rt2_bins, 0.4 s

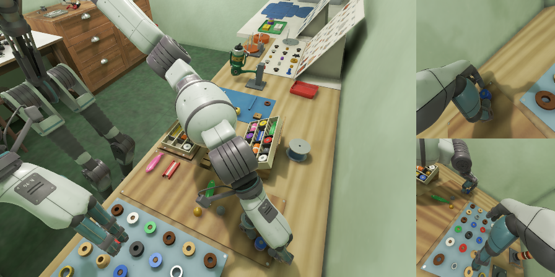R 583 -333 171, 0 0 -100, 100 0 0, 119, tips 21 -14 152, 30 130 154, 6 130 155. L 906 -162 12, 4 -2 -100, -96 27 -4, 21, tips 24 -29 134, 26 -87 135, 9 -54 92. Base. Camera 876 -366 582, -33 60 -73, 89 45 -3

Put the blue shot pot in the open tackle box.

0 128 128 128 128 128 128 0 128 128 128 128 128 128 128 128 128 128 128 128 128 128 128 225 128 124 128 128 132 128 128 128 128 128 128 128
